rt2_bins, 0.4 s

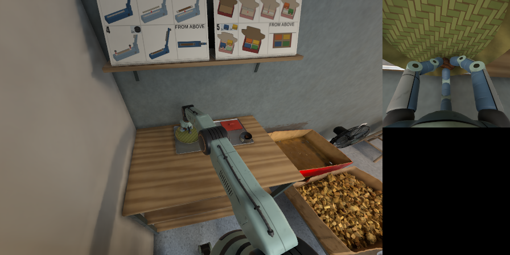R 778 122 28, 35 6 -94, 33 93 18, 18, tips 0 -16 146, 15 9 146, -15 8 146. Base. Camera 50 196 747, 71 -12 -70, -17 -99 0

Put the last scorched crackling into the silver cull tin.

0 128 128 134 128 128 128 250 128 128 128 128 128 128 128 129 128 128 128 128
